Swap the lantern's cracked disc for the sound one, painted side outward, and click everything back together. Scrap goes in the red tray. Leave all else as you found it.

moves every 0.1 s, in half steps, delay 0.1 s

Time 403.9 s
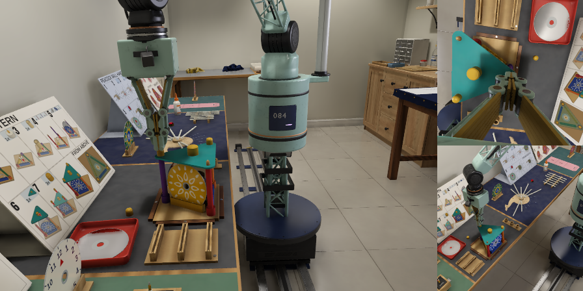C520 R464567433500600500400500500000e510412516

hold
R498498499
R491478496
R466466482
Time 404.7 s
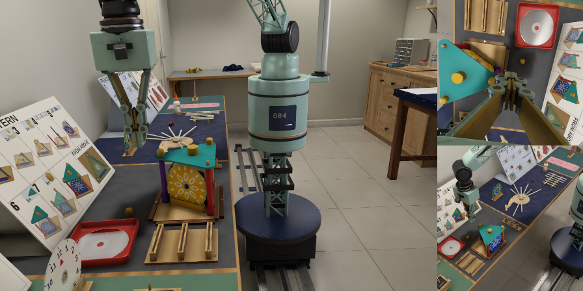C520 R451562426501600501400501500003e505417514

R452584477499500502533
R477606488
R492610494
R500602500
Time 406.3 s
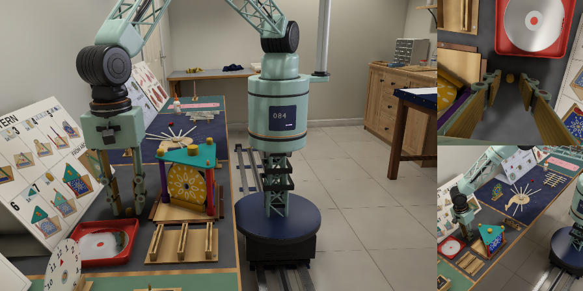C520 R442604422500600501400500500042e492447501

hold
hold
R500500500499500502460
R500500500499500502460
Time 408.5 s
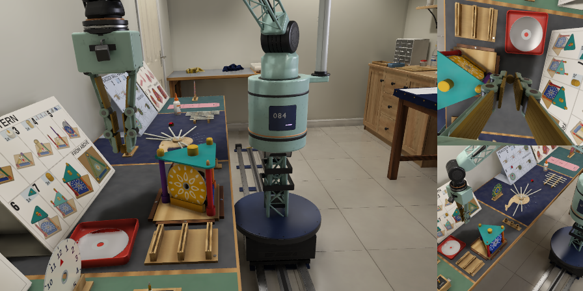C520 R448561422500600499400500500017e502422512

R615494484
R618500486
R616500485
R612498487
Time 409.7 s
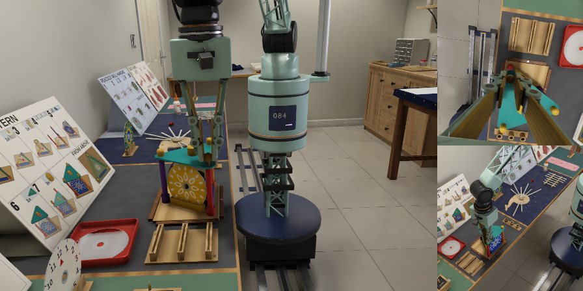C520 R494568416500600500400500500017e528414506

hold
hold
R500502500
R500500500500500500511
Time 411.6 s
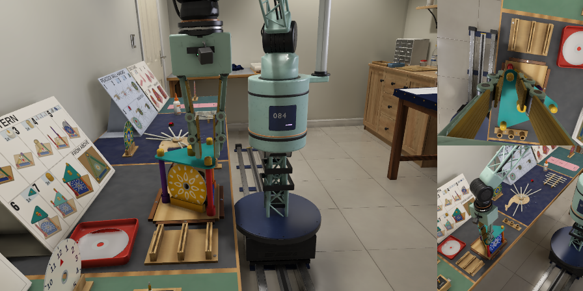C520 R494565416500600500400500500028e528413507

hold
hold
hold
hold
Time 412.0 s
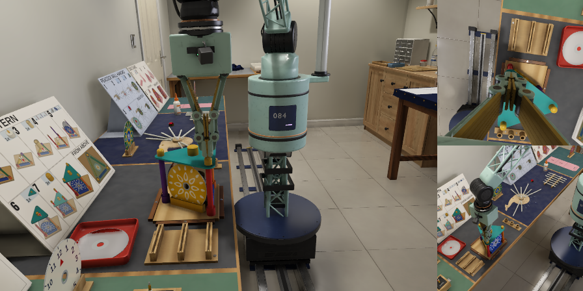C520 R494565416500600500400500500000e528413507

R500506500
R500512500
R500516500
R500514500
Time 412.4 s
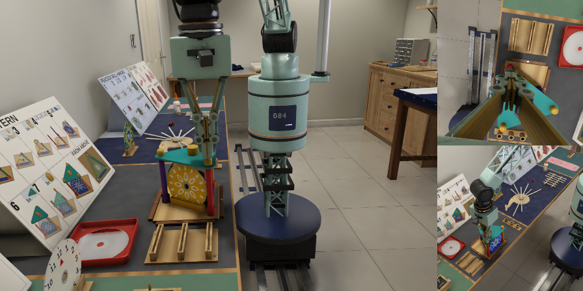C520 R494566416500600500400500500000e528413506

R500518500
R500522500
hold
hold
R500498503
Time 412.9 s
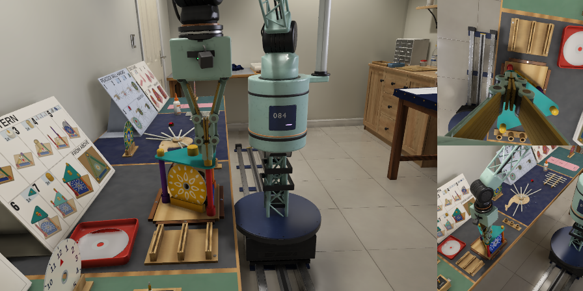C520 R494567416500600499400500500000e528414506

R501474506
R500442523
R500420543500500500540
R499422562501500498540
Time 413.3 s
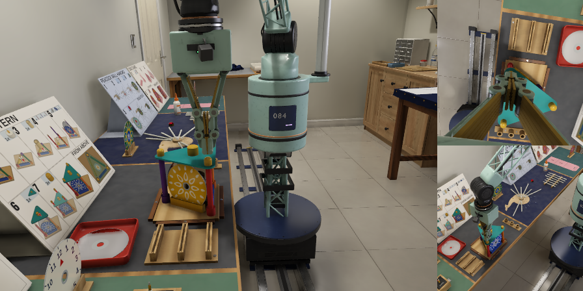C520 R494562417500600500400500500000e529410509

R500434573501500498540
R500446570503500500540
R500452563503500500540
R499466544504500498540
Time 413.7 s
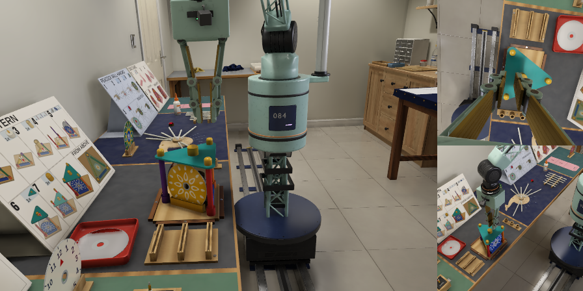C520 R494547431499600498400499500026e531395523

R500478530504500498540
R500490513506500499540
R499498504506500499530
hold
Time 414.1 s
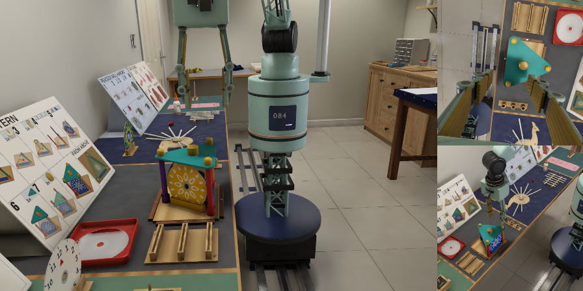C520 R494542438500600499400500500084e532390529

hold
R500500500500500500500
hold
hold
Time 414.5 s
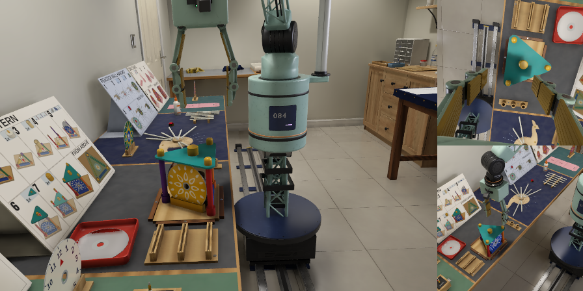C520 R494542438500600500400500500099e531390528

hold
hold
hold
hold
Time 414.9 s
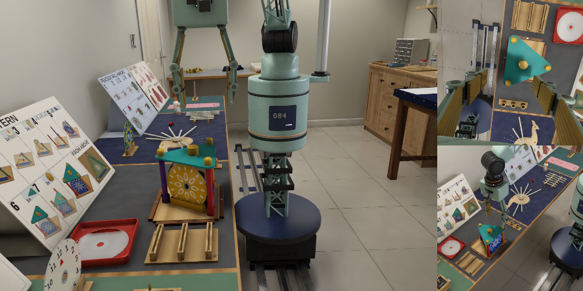C520 R494542438500600500400500500099e531390528

hold
hold
hold
hold
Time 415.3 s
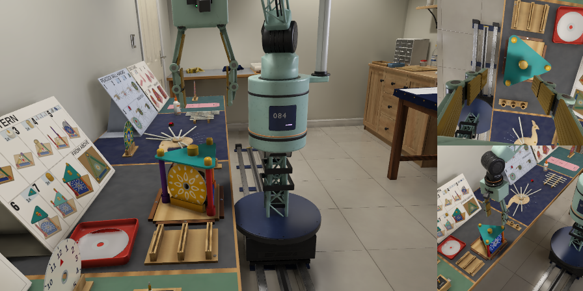C520 R494542438500600500400500500099e531390528

done
